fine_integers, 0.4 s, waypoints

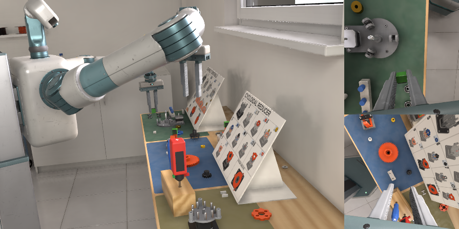R 485 -320 314, 0 0 -100, 52 -86 0, 38. L 699 404 64, 1 0 -100, -96 28 -1, 23. Base. Camera -222 -1383 606, 48 83 -28, 85 -52 -6
48520,-31978,31355,-30251,-8405,12,3833,69945,40428,6362,-18754,25129,-100,2325,0,0,0

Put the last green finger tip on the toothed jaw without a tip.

48504,-31951,31322,-30248,-8401,5,3833,69625,33949,11856,-18476,25409,-15,1529,0,-3,-1
